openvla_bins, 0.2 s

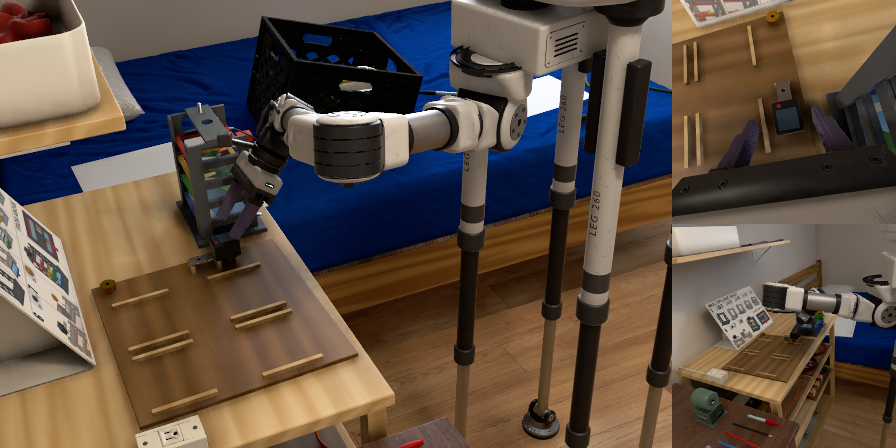R -192 -4 1541, -51 83 21, -41 -45 79, 68. Base. Camera 878, -5 -85 -52

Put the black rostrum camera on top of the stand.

122 131 128 126 126 130 158 128 128 128
